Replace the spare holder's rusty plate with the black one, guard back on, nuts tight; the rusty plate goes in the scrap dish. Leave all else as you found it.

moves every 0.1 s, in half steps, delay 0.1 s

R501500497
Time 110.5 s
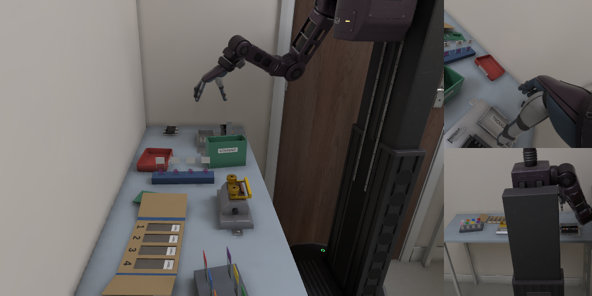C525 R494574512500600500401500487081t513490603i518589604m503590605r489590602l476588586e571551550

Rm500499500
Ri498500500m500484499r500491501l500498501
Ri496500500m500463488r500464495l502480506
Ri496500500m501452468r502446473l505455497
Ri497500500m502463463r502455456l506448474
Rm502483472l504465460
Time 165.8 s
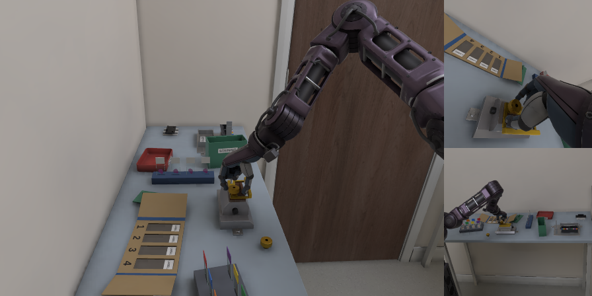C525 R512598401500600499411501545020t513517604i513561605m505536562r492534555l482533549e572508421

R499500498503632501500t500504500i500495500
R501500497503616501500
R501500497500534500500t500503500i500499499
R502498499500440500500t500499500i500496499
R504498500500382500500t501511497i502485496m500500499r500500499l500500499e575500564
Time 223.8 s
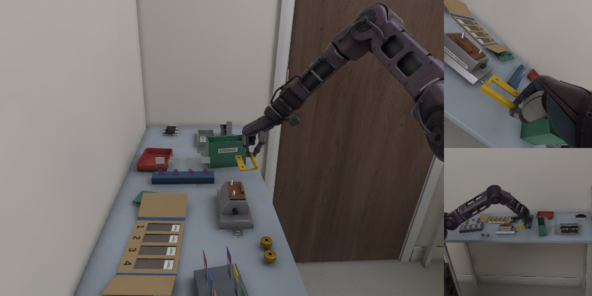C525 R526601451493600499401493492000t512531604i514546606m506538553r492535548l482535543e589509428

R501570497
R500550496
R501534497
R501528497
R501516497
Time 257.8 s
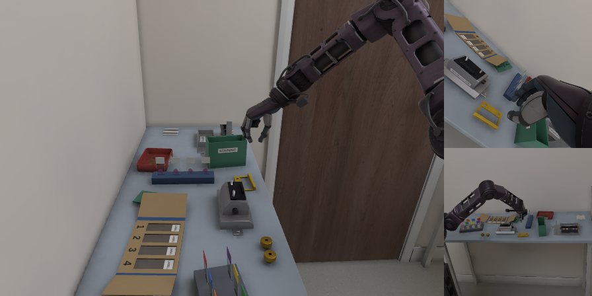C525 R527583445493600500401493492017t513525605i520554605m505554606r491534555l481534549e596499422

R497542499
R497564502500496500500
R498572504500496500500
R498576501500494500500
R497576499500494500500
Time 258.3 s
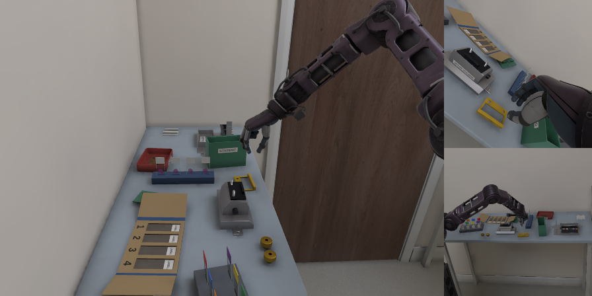C525 R527594445493600499401493490017t513525605i520554605m505554606r491534555l481534549e596507427

R496572500500494500500
R497566499
R500552500502498499500
R500538500t500505500i500495500m500494500l501499501
R499530498
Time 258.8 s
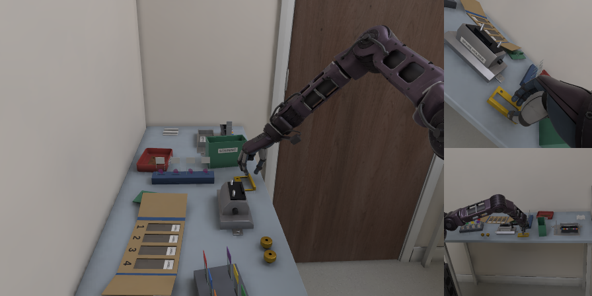C525 R526611446493600499401493486017t513525605i520554605m505554606r491534555l481534549e594521433

R499526498t500505500i500494500m500494500
R501518497t500505500i500494500m500494499
Rt500505500i500494500m500494500
Rt500502499i500498499m500498499
Rt501507497i499497498m500497498l500500499
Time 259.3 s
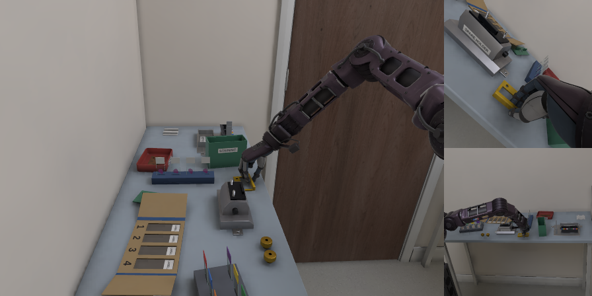C525 R526616446493600499401493486005t513530605i521547606m505547606r491534555l482533550e594526434

Rt501512495i498496497m500495496r500500497l500500498
R499490498t501514495i498494498m499494497l501500498
R499470498m499494497l501500498
R501444497i499494498r500500498l501501498
R501420497r500500498
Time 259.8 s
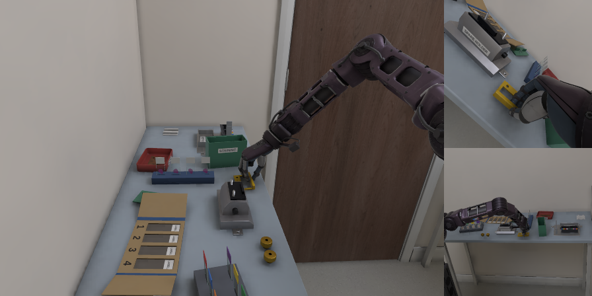C525 R526614446494600499401493486004t513531604i520547606m505547605r492534553l483533548e594524434

R500404496r500500498l500500498
R499398491
R495410473r500500498l500500498
R489432448501502497500
R482458417500504493500
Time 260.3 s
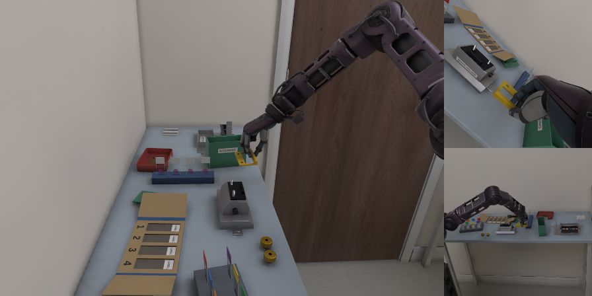C525 R526593444493600499401493486004t513531604i520547605m505547605r492534550l482533545e594506427

R478482392501508490500r500501498l500501499
R475496379500508488500
R475500384501508490500
R479500402500506493500
R486500428500504496500r500501499l500501499
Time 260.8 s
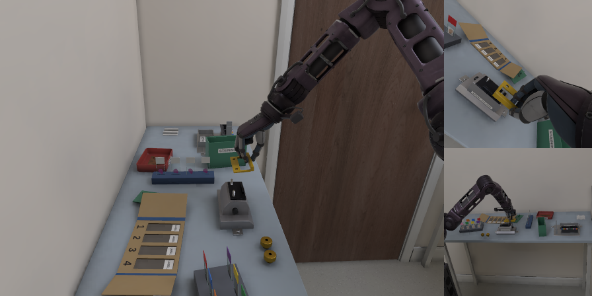C525 R521588419501600501400501491004t513531604i520547605m505547605r492535548l482534544e587494416

R493498458
R498498482499500498500
hold
hold
hold
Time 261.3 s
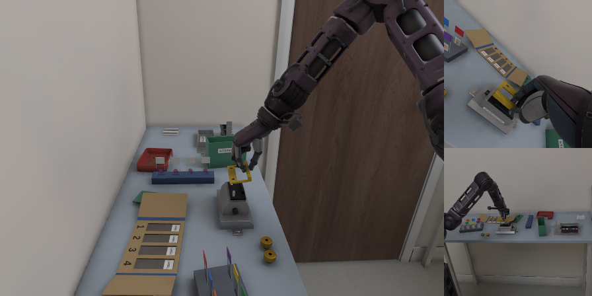C525 R519588410504600500400504493004t513531604i520547605m505547605r492535547l482535543e582492412

hold
R502510499
R503520501498498501500
R506526501
R506526501498498501500
R504520500
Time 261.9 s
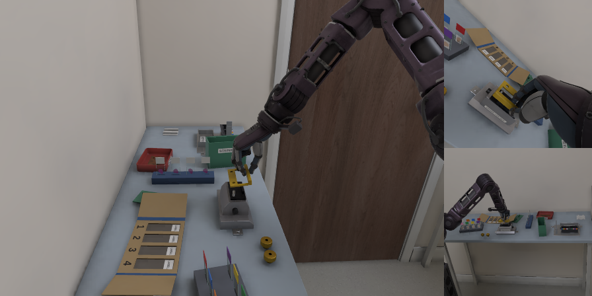C525 R519591410503600499400503492004t513531604i520547605m505547605r492535547l482535543e583495416

R502514499
R502510499
R502508499
R502506499
R501504497
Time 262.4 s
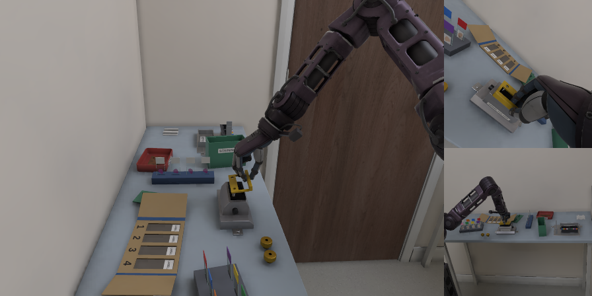C525 R520595410503600499400503492004t513531604i520547605m505547605r492535547l482535543e583499419

R500504496
R501506497
hold
hold
hold
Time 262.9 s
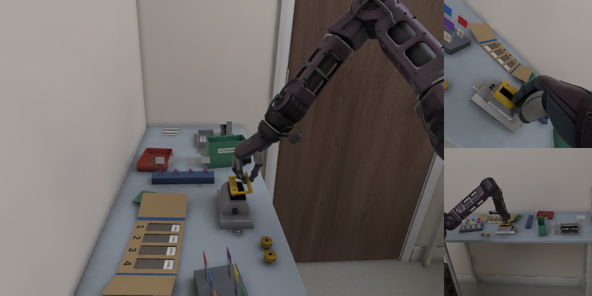C525 R520596410503600499400503492004t513531604i520547605m505547605r492535547l482535543e583500420

R499506498500500496500
R499514498499500491500
R496514498
hold
hold
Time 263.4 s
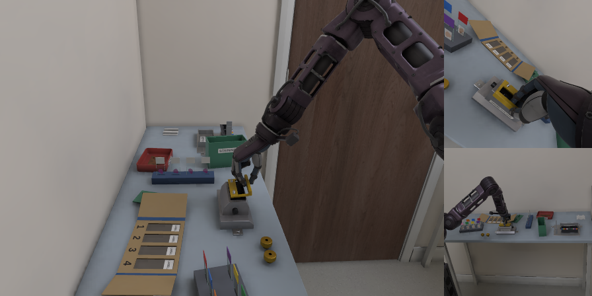C525 R519598410507600499401507492004t513531604i520547605m505547605r492535547l482535543e579500418

R503498498
hold
hold
Rt500506498i499497499m500497499
Rt500499500i500499500m500499500
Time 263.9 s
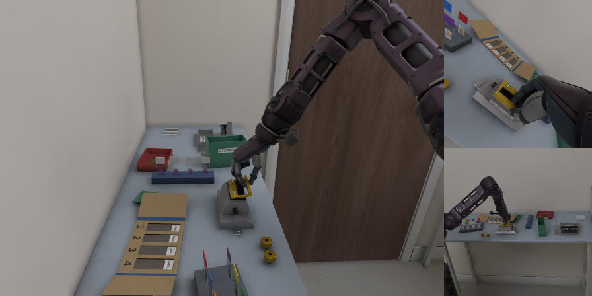C525 R519598410507600499401507492004t513531604i520547605m505547605r492535547l482535543e579500418

Rt500498500i500502500m500502500
Rt500496500i500504500m500504500
Rt500495500i500507500m500507500r500500501l500500501
Ri500507500m500506500r500498503l500500503
Rt500498500i500506500r500499505l500499503
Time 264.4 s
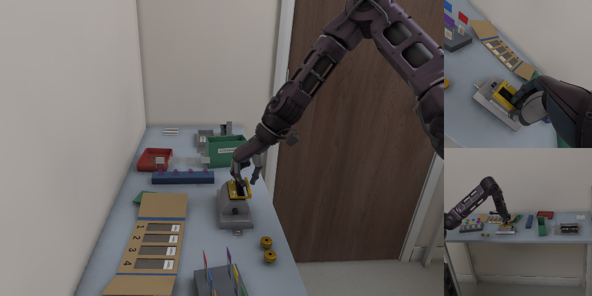C525 R520598410507600499401507492013t512526604i520551605m505552605r492535548l482535543e579500418

Ri500505500l501498505
R501492497i500504500r500500502
R500474493r500500502l500499502
R505462478500492500500t500491500i500508500m500510500l500500501
R511460453501478502500i500506500m500509500r500500502l500500501
